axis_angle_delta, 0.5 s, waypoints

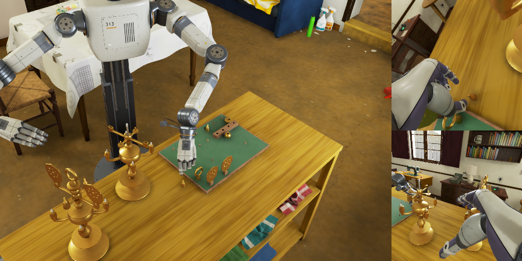R 550 -425 1178, 2 69 -72, 79 44 44, 96, tips 15 -12 123, 21 106 124, 4 106 125, -13 107 122, -28 104 102. L 664 96 929, -1 -2 -100, -92 39 0, 22, tips 15 -21 124, 15 -73 126, 6 -43 74, -10 -40 66, -22 -38 59. Base. Camera 1721 -324 2156, -68 31 -66, 38 93 4

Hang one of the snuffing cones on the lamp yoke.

right position: 0.0 0.0 0.0
left position: 1.0 0.4 -4.6; rotation: 0.78 -0.62 0.05 0.9; gripper: 2.2; thumb: 0.0 0.0 0.0; index: 0.0 0.0 0.0; middle: 0.0 0.0 0.0; ring: 0.0 0.0 0.0; little: 0.0 0.0 -0.1
base: 0.0 0.0 0.0
